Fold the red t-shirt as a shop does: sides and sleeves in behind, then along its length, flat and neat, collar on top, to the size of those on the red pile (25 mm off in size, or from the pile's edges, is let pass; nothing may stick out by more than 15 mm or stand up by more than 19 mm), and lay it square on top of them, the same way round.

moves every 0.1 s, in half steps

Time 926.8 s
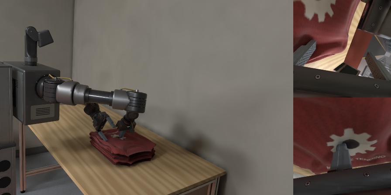C513 R477651623471588537421500439000e497572538 L464638595565550442537413467110e384609687

L495502493
L495500493
L495500493
L497500494
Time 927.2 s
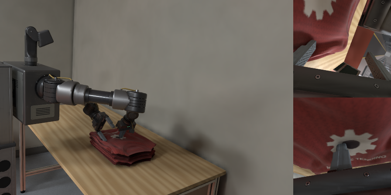C513 R477651623471588537421500439000e497572538 L464638594565550442537413467110e384609687

L497502494
L497502494
L495500493
hold
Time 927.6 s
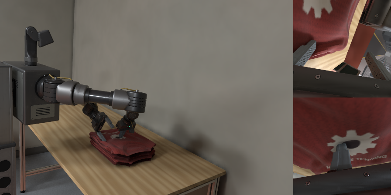C513 R477651623471588537421500439000e497572538 L463638593565550442537413467110e384610686

hold
hold
hold
R500492500 L501492498
R500480500 L501484498
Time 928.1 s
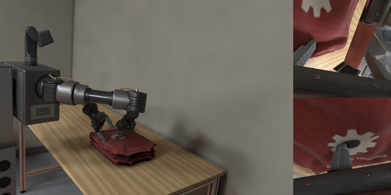C513 R477650623471588537421500439000e497572537 L463637592565550442537413467110e384609686

R501470503 L498472499498502499500
R501466507 L499466497496502498500
R501470523 L506470489495500497500
R503474545498500499500 L512478477496500495500
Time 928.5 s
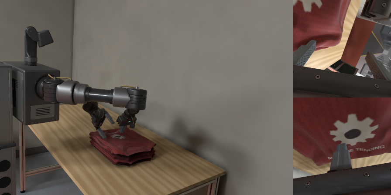C513 R477644626471588537421500439000e498569539 L463631590565548441536412469110e386607686

R508480566496500498500 L524484463
R510486578 L534488450497500496500
R509490580499500497500 L535492444496500495500
R509494577497500496500 L535496444
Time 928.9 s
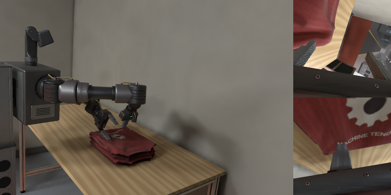C513 R479641642473590535421500439000e497567555 L470629580566544439533410471110e391607677

R508502574497500496500 L531500446497500496500
R506508569497500496500e484492576 L528504452
R503514558497500496500 L523510460
R503512549 L521510466498498499500
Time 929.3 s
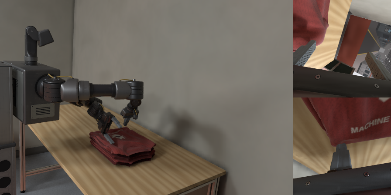C513 R480643656474591533421500438000e493565571 L476630570566543439532410471110e395607667

R502514535498502499500 L514508474
R502508522 L509506484
R501504512499500497500 L504504493
hold
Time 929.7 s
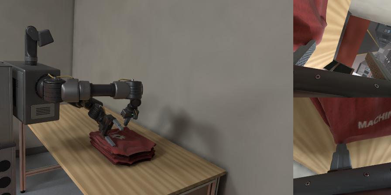C513 R481644660475591532421500439000e491567577 L478631567567542439532409472110e396608662

hold
hold
hold
R500504500
R500510500
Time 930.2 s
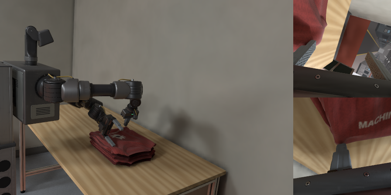C513 R481645660475591532421500439000e491567578 L478631567567542439532409472110e396608662

R498512499
R498512499
R500512500
R500512500
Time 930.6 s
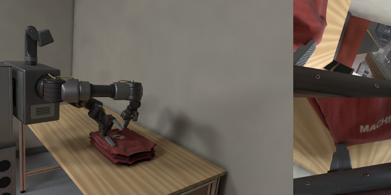C513 R481648660475591532421500439000e491568578 L478631567567542439532409472110e396608662

R500510500
R500510500
R500508500
R498506499
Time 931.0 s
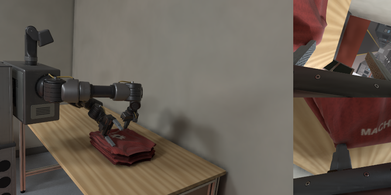C513 R481650660475591532421500439000e491570578 L478631567567542439532409472110e396608662

R498504499
R500506500
R500506500
hold
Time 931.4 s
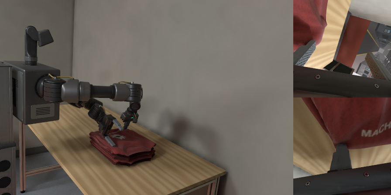C513 R481651660475591532421500439000e491570578 L478631567567542439532409472110e396608662

R500504500
R500506500
R500506500
R500506500
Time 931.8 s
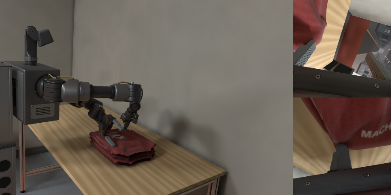C513 R481651660475591532421500439000e491571578 L478631567567542439532409472110e396608662

R500508500
R499508502
R500510500
R500512500
R500500500
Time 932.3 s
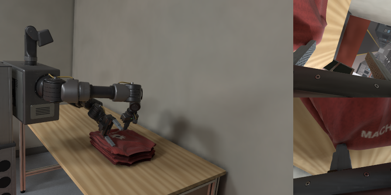C513 R481652660475591533421501439000e491571578 L478631567567542439532409472110e396608662

hold
hold
hold
hold
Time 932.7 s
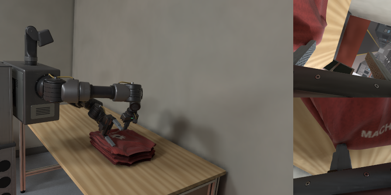C513 R481651660475591532421500439000e491571578 L478631567567542439532409472110e396608662

hold
hold
L500504500
L500508500
L500512500
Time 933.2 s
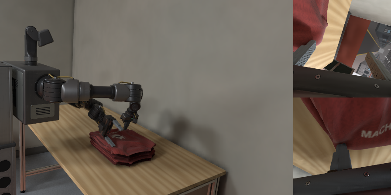C513 R481651660475591532421500439000e491571578 L478632567567542439532409472110e396609662

L501512503
L501512503
L500510500
L500510500
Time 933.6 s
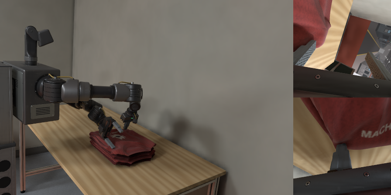C513 R481651660475591532421500439000e491571578 L478634567567542439532409472110e395610662

L500508500
L500506500
L500504500
L500504500
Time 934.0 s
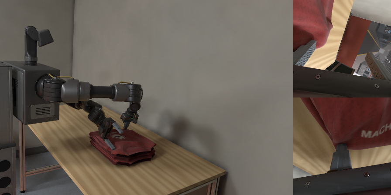C513 R481651660475591532421500439000e491571578 L478636567567542439532409472110e395611662

L500504500
L500506500
L499506502
L499506502
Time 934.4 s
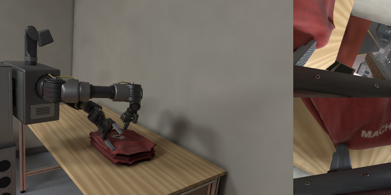C513 R481651660475591532421500439000e491571578 L478637567567542439532409472109e395611662

L502506501
L502506501
L502506501
L502508501
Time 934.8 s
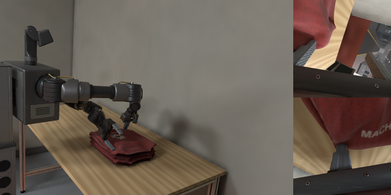C513 R481651660475591532421501439000e491571578 L478637567567542439532409472109e395612662

R500504500 L502510501
hold
hold
R502502501 L502500501
hold
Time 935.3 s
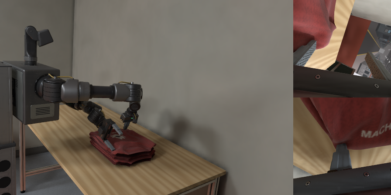C513 R481651660475591532421501439000e491571578 L478637567567542439532409472109e395612662

hold
R500502500
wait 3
R500492500
R500480500
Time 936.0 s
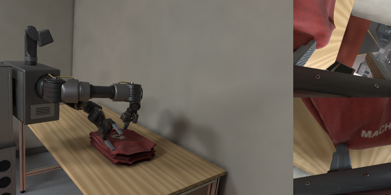C513 R481651660475591532421500439000e491570578 L478637567567542439532409472109e395611661

R500468500
R504462497498500499500
R513466489493500496500
R522474480489500494500
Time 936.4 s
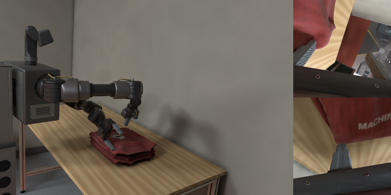C513 R482644659477592530421500439000e491566578 L478637567567542439532409472109e395611661

R536480467489500492500
R550484454489500492500
R560486444489500492500
R564488439489500492500
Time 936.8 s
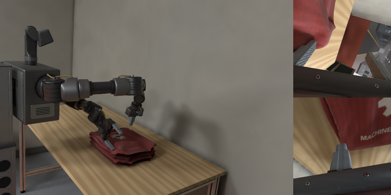C513 R492640650482596523421500439000e492560575 L478637567567542439532409472109e395611661

R567492438487500491500
R567496438487500491500e502474483
R564496444489500492500
R558500447490500493500
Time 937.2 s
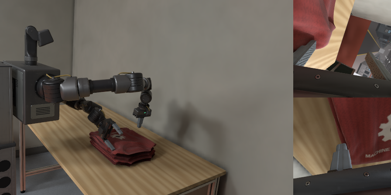C513 R506638637488598515421500439000e492556571 L478637567567542439532409472109e395611661

R554502450490500493500
R553506451490500493500
R552506453490500493500
R553508451492500494500
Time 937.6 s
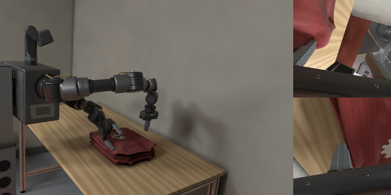C513 R517639626493599508421500439000e493555569 L478637567567542439532409472109e395611661

R554510450492500494500
R551514452492500494500
R545514458492500494500
R539512466494500494500
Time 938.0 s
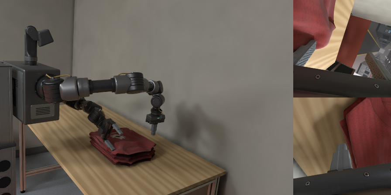C513 R528642616498600503421500439000e493556568 L478637567567542439532409472109e395611661

R529510475496500495500
R518508483497500496500
R509504491
R504502497498500499500
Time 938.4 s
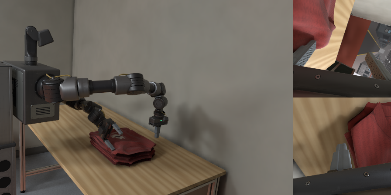C513 R533643612500600501421500439000e494557568 L478637567567542439532409472109e395611661

hold
hold
hold
R500502500 L500504500
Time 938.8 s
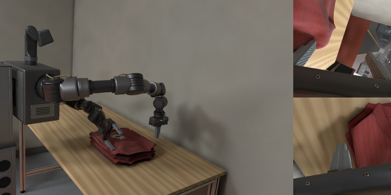C513 R533643612500600500421500438000e493557568 L478637567567542439532409472109e395611661

R502504501
R502508501
R504510502
R504510500
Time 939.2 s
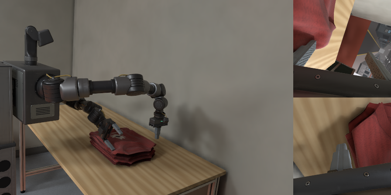C513 R533645613500600500421500438000e493558569 L478637567567542439532409472109e395612661

R504510500
R502512501
R502512501
R502512501
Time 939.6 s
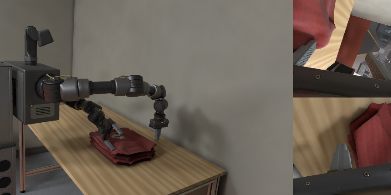C513 R534647613500600500421500438000e493560570 L478637567567542439532409472109e395612662

R502512501
R502512501500502500500
R502510501
R500512500
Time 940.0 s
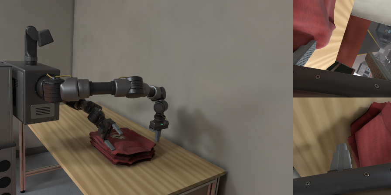C513 R534650613500600500421500439000e493562570 L478637567567542439532409472109e395612662

R500512500
R501512498
R500512500
R500512500
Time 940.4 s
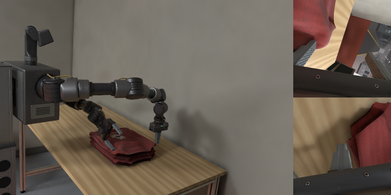C513 R534653613500600500421500439000e493563570 L478637567567542439532409472109e395612662

R500510500
R498510499
R496508498499500502500
R494504494497500505500
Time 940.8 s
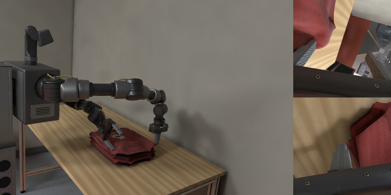C513 R533654612499600499421499439000e493565571 L478637567567542439532409472109e395612662

R490502493494500506500
R489500492494500506500
R489500492495500504500
R491498491495500504500
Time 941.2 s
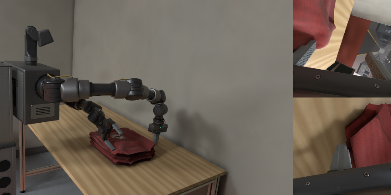C513 R531654610495600496421494439000e493565572 L478637567567542439532409472109e395612662

R490498493496500507500
R489500494496500507500
R489502492494500506500
R490500490494500508500
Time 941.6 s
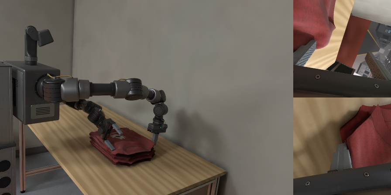C513 R529654609490599492421488439000e492565575 L478637567567542439532409472109e395612662

R490500490494500508500
R489500492494500508500
R500500500500500500500 L500500500
R502502501500500500500
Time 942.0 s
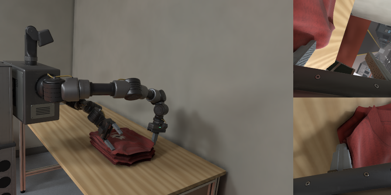C513 R528654608488599491422485440000e491566578 L478637567567542439532409472109e395611662

hold
R500504500
hold
hold
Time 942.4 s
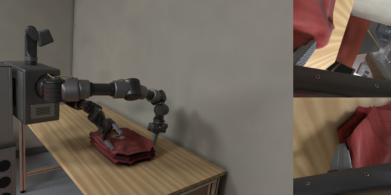C513 R528654608487599490422484440000e490566579 L478637567567542439532409472109e395611662

hold
hold
hold
R499502497499500502500
R499500497498500504500
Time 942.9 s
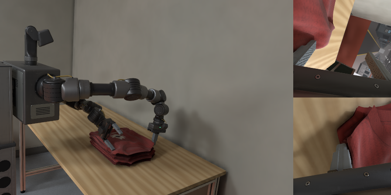C513 R528654608487599490422483440000e490567580 L478637567567542439532409472109e395611662

R496500498
R496500498e504488493
R496498495
R494498494
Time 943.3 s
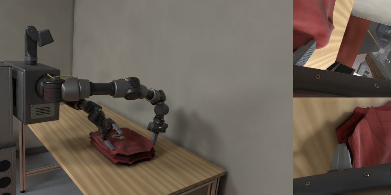C513 R527653608486598489422482440000e490565579 L478637567567542439532409472109e395611662

R496500495
R496500498
R496500498
R495500497
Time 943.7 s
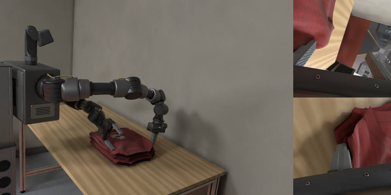C513 R527653607486598489422482440000e491564577 L478637567567542439532409472109e395611662

R495500497
hold
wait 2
R500502500
hold
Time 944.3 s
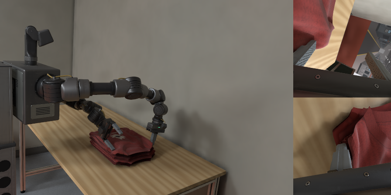C513 R526653607486598489422482440000e491564576 L478637567567542439532409472109e395611662

R501504498
R501504498
R500506500
R500506500
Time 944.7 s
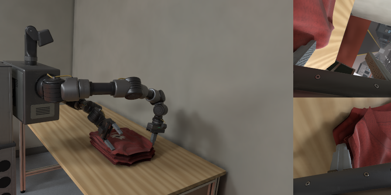C513 R526654607486598489422482440000e491564576 L478637567567542439532409472109e395611662

hold
R500500500 L500500500
hold
hold
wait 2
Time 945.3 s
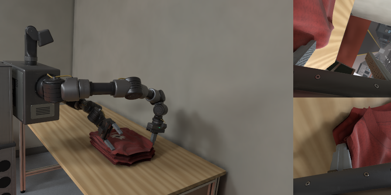C513 R526653607486598489422482440000e491564576 L478637567567542439532409472109e395611662

hold
R502500501
R502494501
R505488503
R507482504501498498500
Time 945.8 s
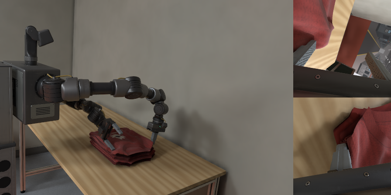C513 R527652607486598489422482440000e491564577 L478637567567542439532409472109e395611662

R508478506503498495500
R508474506506500492500
R512472504507500490500
R513472505506500492500
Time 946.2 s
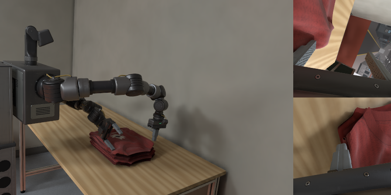C513 R529646608492599493422489439000e492559573 L478637567567542439532409472109e395611662

R511476506506500494500
R507480504506500494500
R506486501
R504490500502500496500
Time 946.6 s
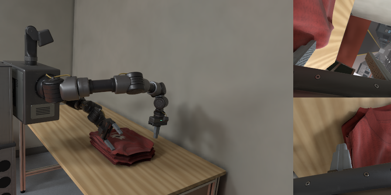C513 R531642609495600496421494438000e493556569 L478637567567542439532409472109e395611662

hold
hold
hold
hold
R493500496
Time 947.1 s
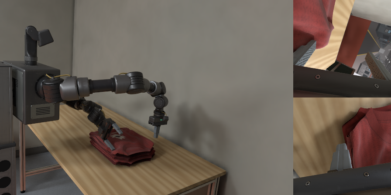C513 R531642609496600496421495438000e493556568 L478637567567542439532409472109e395611662

R485500494501500498500
R472498492504500497500
R463496489504500497500
R458496485504500497500
